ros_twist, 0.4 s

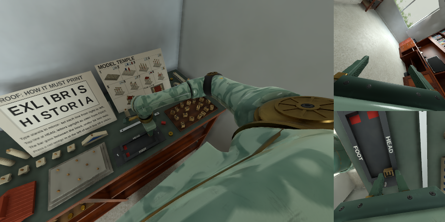R 411 -153 844, -1 0 -100, 99 -13 -1, 32. L -32 376 626, -91 34 -25, 11 75 65, 110. Base. Head -38 51. Camera 121 -47 1381, 49 -39 -78, -62 -79 0

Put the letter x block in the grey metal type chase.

right_twist: {linear: {x: -0.039, y: -0.142, z: 0.052}, angular: {x: -0.01, y: -0.01, z: -1.14}}
right_gripper: {position: 0.032}
left_twist: {linear: {x: 0.000, y: 0.000, z: 0.000}, angular: {x: 0.00, y: 0.00, z: 0.00}}
left_gripper: {position: 0.110}
cmd_vel: {linear: {x: 0.000, y: 0.000}, angular: {z: 0.000}}
head: {pan: 0.00, tilt: 0.00}
